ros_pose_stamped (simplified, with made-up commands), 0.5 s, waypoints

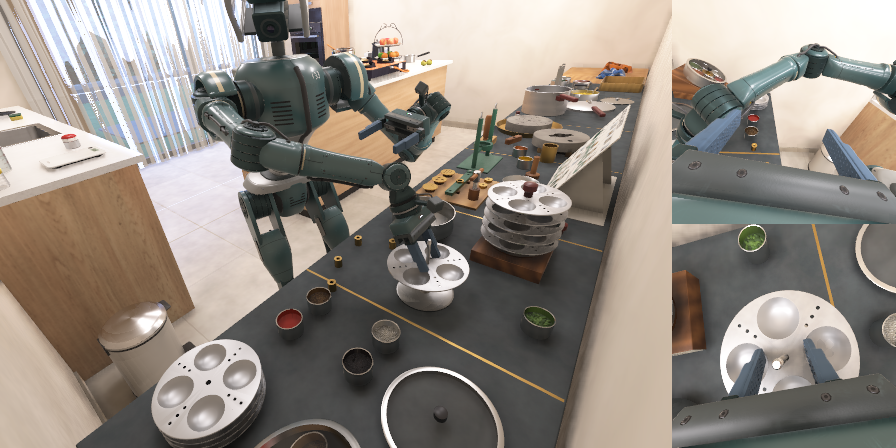R 614 19 870, 45 13 -88, 28 -96 0, 52. L 407 52 1095, 3 -98 -20, -100 -5 7, 110. Base. Camera 1002 -474 1350, -72 46 -52, 57 82 -7
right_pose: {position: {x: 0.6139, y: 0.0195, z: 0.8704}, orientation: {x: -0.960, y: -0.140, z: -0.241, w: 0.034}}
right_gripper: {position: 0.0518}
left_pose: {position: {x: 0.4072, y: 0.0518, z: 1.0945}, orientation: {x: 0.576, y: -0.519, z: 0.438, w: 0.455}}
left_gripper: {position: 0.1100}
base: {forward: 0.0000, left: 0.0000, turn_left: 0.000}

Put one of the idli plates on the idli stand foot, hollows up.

right_pose: {position: {x: 0.6132, y: 0.0204, z: 0.8149}, orientation: {x: -0.959, y: -0.140, z: -0.242, w: 0.034}}
right_gripper: {position: 0.0434}
left_pose: {position: {x: 0.4071, y: 0.0518, z: 1.0946}, orientation: {x: 0.576, y: -0.519, z: 0.438, w: 0.455}}
base: {forward: -0.0003, left: 0.0000, turn_left: 0.000}
